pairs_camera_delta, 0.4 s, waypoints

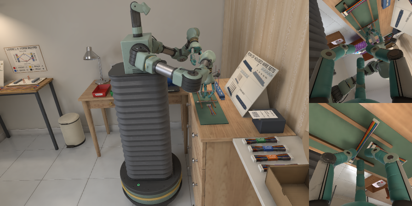R 327 -48 1330, 9 89 45, -4 45 -89, 19, tips 0 -17 146, 15 9 147, -15 9 147. L 291 -285 1470, 3 95 -31, 100 -6 -8, 26, tips 0 21 147, 18 -10 147, -18 -10 147. Base. Camera 1588, -9 -89 -45

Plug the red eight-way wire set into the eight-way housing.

R: position x=+2 y=+27 z=+12 rotation rx=+0.0 ry=+0.6 rz=-0.1 grip=-1 thumb thumb_x=+0 thumb_y=+0 thumb_z=+0 index index_x=+0 index_y=+0 index_z=+0 middle middle_x=+0 middle_y=+0 middle_z=+0 | L: rotation rx=+0.0 ry=+0.0 rz=+0.1 grip=+1 thumb thumb_x=+0 thumb_y=+1 thumb_z=+0 index index_x=+0 index_y=+0 index_z=+0 middle middle_x=+0 middle_y=+0 middle_z=+0 | base forward=+0 left=+0 turn_left=+0.0
